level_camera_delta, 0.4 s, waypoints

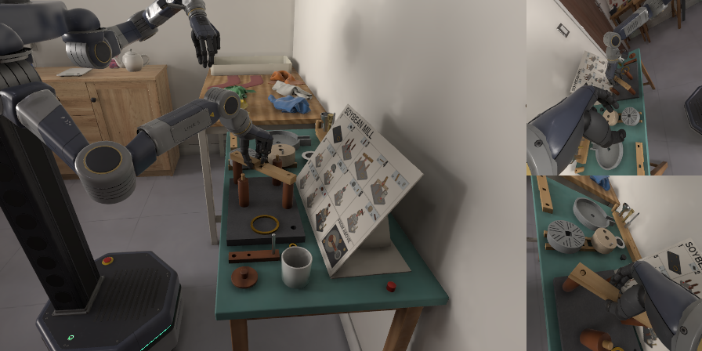R -27 436 814, 4 100 -3, 66 0 75, 23, tips 16 28 124, 24 66 125, 6 66 125, -10 43 56, -22 42 51. L -198 203 1084, 0 100 0, -51 0 86, 43, tips 15 -18 124, 24 -75 125, 6 -76 125, -10 -40 66, -22 -39 60. Base. Camera 1301, 0 51 86, 100 1 0

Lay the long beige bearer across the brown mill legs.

R500502500500500500501t500498500i500502500m500502500r500500500l500500500 L500500500t500500500r500500500l500500499 B500500500
